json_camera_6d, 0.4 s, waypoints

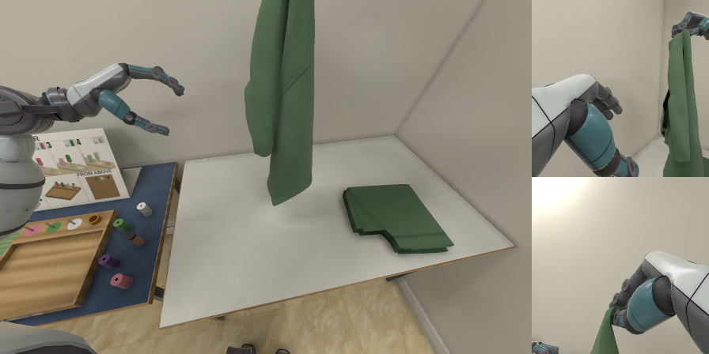R 65 -367 233, -79 20 58, -24 -97 0, 0, tips 21 45 154, 33 62 155, 5 60 153. L -235 -165 427, 81 28 52, -29 95 -6, 86, tips 21 -5 153, 30 -111 154, 6 -111 155. Base. Camera 660, 0 -65 -76
{"right": {"position": [0.065, -0.367, 0.233], "rotation": [-0.566, 0.140, -0.813, -0.242, -0.970, 0.001], "gripper": 0.000, "thumb": [0.021, 0.045, 0.154], "index": [0.033, 0.062, 0.155], "middle": [0.005, 0.060, 0.153]}, "left": {"position": [-0.235, -0.165, 0.427], "rotation": [0.512, 0.109, -0.852, -0.294, 0.954, -0.055], "gripper": 0.086, "thumb": [0.021, -0.005, 0.153], "index": [0.030, -0.111, 0.154], "middle": [0.006, -0.111, 0.155]}, "base": [0.000, 0.000, 0.000]}

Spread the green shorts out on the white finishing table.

{"right": {"position": [0.066, -0.367, 0.231], "rotation": [-0.562, 0.134, -0.816, -0.237, -0.971, 0.004], "gripper": 0.001, "thumb": [0.025, 0.075, 0.142], "index": [0.028, 0.043, 0.147], "middle": [0.006, 0.055, 0.150]}, "left": {"position": [-0.235, -0.166, 0.427], "rotation": [0.509, 0.123, -0.852, -0.308, 0.950, -0.047], "gripper": 0.085, "thumb": [0.021, -0.005, 0.153], "index": [0.030, -0.111, 0.154], "middle": [0.006, -0.112, 0.155]}, "base": [0.000, 0.000, 0.000]}
